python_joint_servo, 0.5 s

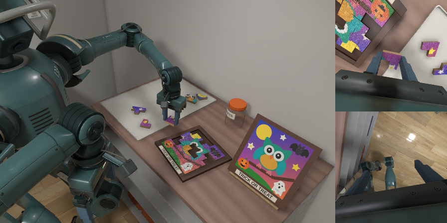R joints 117 58 -95 122 -68 97 -115, 354 -219 251, 0 0 -100, 0 -100 0, 110. L joints 89 65 -101 111 -94 79 -64, 414 301 59, -1 0 -100, -94 35 0, 44. Torso joints 296. Base. Camera 566 -532 756, -15 78 -61, 98 20 1
right.servo_j([2.040, 1.010, -1.655, 2.134, -1.191, 1.701, -2.002])
right.gripper.move(0.110)
left.servo_j([1.559, 1.133, -1.769, 1.941, -1.649, 1.382, -1.116])
left.gripper.move(0.044)
torso.move(0.296)
base.move(0.000, 0.000, 0.000)

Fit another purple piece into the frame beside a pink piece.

left.servo_j([1.532, 0.902, -1.747, 1.830, -1.647, 1.376, -1.449])
left.gripper.move(0.041)
